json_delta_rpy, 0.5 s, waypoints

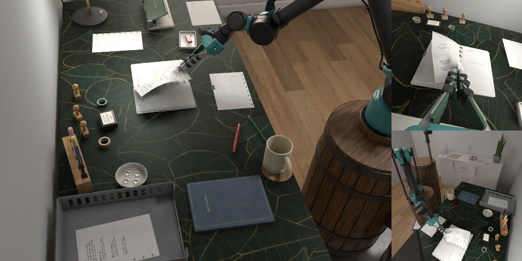R 849 382 102, 38 64 -67, 86 -51 0, 1. Camera -154 1241 1109, 51 -47 -72, -66 -75 3

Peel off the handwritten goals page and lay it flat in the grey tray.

{"arm": {"position": {"x": 10.2, "y": 12.1, "z": 32.2}, "rotation": {"roll": 0.2, "pitch": -0.2, "yaw": -0.1}, "grip": 0.00}}
